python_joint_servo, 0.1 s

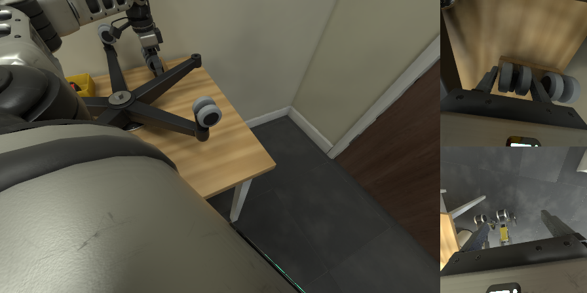R joints -19 128 36 110 -53 88 -142, 367 -286 250, 0 0 -100, 0 -100 0, 110. L joints 91 83 -94 64 -88 86 -41, 373 629 56, 2 -1 -100, 36 93 0, 64. Torso joints 246. Base. Head 43 54. Camera 93 50 389, 43 40 -81, 68 -73 0
right.servo_j([-0.337, 2.235, 0.632, 1.918, -0.920, 1.535, -2.483])
right.gripper.move(0.110)
left.servo_j([1.582, 1.456, -1.641, 1.116, -1.527, 1.498, -0.713])
left.gripper.move(0.064)
torso.move(0.246)
base.move(0.000, 0.000, 0.000)
head.move(0.751, 0.950)

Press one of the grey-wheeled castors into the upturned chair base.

left.gripper.move(0.025)
head.move(0.749, 0.949)
